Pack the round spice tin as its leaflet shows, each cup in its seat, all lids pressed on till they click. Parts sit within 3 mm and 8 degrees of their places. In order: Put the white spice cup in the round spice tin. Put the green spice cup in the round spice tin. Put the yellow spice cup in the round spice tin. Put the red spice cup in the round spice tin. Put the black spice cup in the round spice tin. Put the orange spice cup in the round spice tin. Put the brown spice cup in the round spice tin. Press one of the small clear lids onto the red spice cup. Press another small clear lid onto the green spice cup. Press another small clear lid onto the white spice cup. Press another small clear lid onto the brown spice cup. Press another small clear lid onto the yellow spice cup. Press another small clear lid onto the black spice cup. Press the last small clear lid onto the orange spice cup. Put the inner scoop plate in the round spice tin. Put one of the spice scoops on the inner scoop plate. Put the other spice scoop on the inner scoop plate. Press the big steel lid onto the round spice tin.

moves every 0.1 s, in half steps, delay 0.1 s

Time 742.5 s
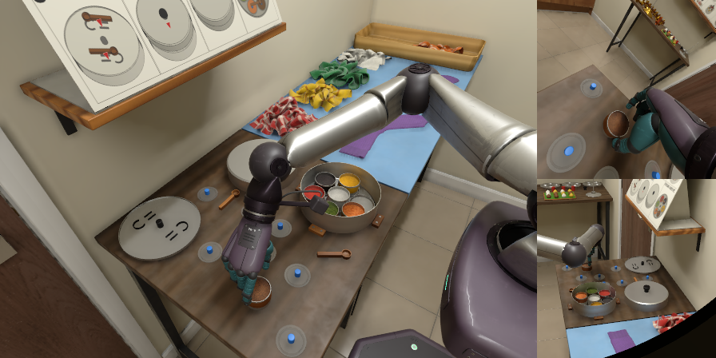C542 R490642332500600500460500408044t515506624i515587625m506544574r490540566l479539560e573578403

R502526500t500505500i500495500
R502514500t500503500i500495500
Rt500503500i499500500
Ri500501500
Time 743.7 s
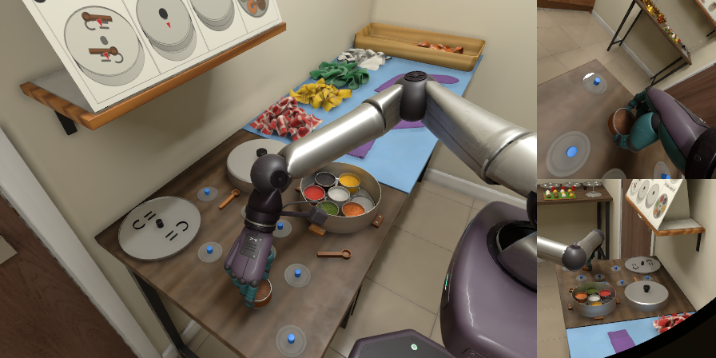C542 R490645333500600500460500408032t515515624i515579625m506544568r490540561l479540555e573580403

R540432534500494500500t501518497i501482497m500500497l500500498e551472514
R565430557500490500500t501517497i502483497m500500497r500501497l500501498e581478518
R583438576500488498500t501516498m500500497e601486518
R596452588500488498500i502484498m500501498l500501499e615492513
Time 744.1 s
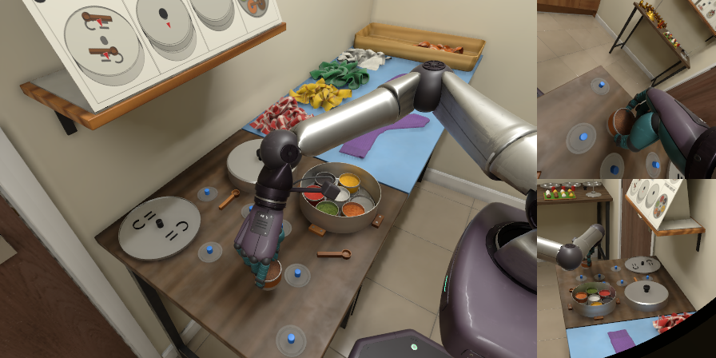C542 R499634341500600500464500407032t515514624i515579625m506544564r490541557l479540552e585576406

R602464594500486498500r499501499l500501499e618498507
R604474596500486498500
R604478598500486498500r500502499l500501499e616500495
R604480598500486498500e608502487
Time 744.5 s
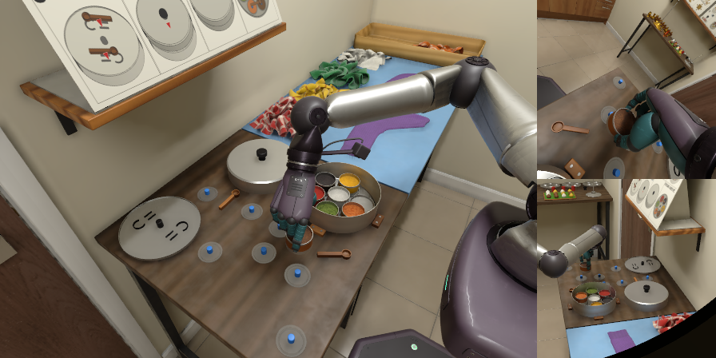C542 R514629355500600500471500404033t515514624i515579625m506545563r490541556l478541551e601575407

R604478598500484498500e601500484
R604478598502484498500
R604478598502486496500e587494476
R604480596502486496500
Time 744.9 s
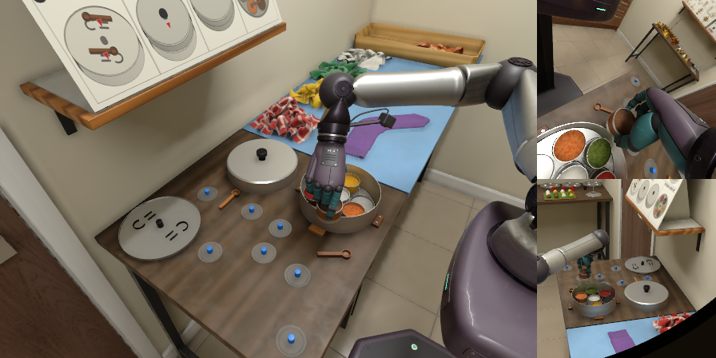C542 R534625375500600501480501402033t515514624i515579625m506545563r490543556l478542551e623575403

R604482596500486496500
R600492592500486498500e563496473
R592506586500486498500e555506476
R573520567
